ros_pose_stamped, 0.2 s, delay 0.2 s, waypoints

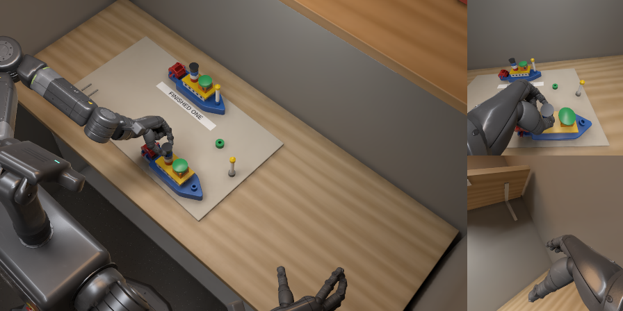R 327 -473 405, 86 38 -33, 49 -80 34, 96, tips 15 -12 123, 21 106 124, 4 106 125, -13 107 122, -28 104 102. L 445 77 153, 14 -49 -86, -97 -26 -1, 15, tips 16 -25 124, 15 -64 125, 7 -45 62, -10 -42 56, -22 -41 51. Base. Camera -60 -574 1405, 41 33 -85, 67 -74 3
right_pose: {position: {x: 0.3272, y: -0.4729, z: 0.4048}, orientation: {x: -0.754, y: -0.315, z: -0.577, w: 0.014}}
right_gripper: {position: 0.0960}
right_thumb: {thumb_x: 0.0149, thumb_y: -0.0120, thumb_z: 0.1231}
right_index: {index_x: 0.0211, index_y: 0.1056, index_z: 0.1242}
right_middle: {middle_x: 0.0039, middle_y: 0.1063, middle_z: 0.1253}
right_ring: {ring_x: -0.0125, ring_y: 0.1067, ring_z: 0.1216}
right_little: {little_x: -0.0281, little_y: 0.1044, little_z: 0.1022}
left_pose: {position: {x: 0.4452, y: 0.0769, z: 0.1527}, orientation: {x: 0.765, y: -0.588, z: 0.212, w: 0.158}}
left_gripper: {position: 0.0146}
left_thumb: {thumb_x: 0.0158, thumb_y: -0.0247, thumb_z: 0.1239}
left_index: {index_x: 0.0151, index_y: -0.0640, index_z: 0.1251}
left_middle: {middle_x: 0.0068, middle_y: -0.0447, middle_z: 0.0625}
left_ring: {ring_x: -0.0099, ring_y: -0.0424, ring_z: 0.0560}
left_little: {little_x: -0.0216, little_y: -0.0414, little_z: 0.0510}
base: {forward: 0.0000, left: 0.0000, turn_left: 0.000}

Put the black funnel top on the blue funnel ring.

right_pose: {position: {x: 0.3272, y: -0.4730, z: 0.4047}, orientation: {x: -0.754, y: -0.315, z: -0.577, w: 0.013}}
left_pose: {position: {x: 0.4454, y: 0.0779, z: 0.1426}, orientation: {x: 0.765, y: -0.588, z: 0.212, w: 0.158}}
left_gripper: {position: 0.0008}
left_thumb: {thumb_x: 0.0161, thumb_y: -0.0380, thumb_z: 0.1208}
left_index: {index_x: 0.0171, index_y: -0.0514, index_z: 0.1215}
left_middle: {middle_x: 0.0068, middle_y: -0.0448, middle_z: 0.0624}
left_ring: {ring_x: -0.0100, ring_y: -0.0427, ring_z: 0.0557}
left_little: {little_x: -0.0209, little_y: -0.0405, little_z: 0.0516}
base: {forward: 0.0002, left: 0.0005, turn_left: 0.000}
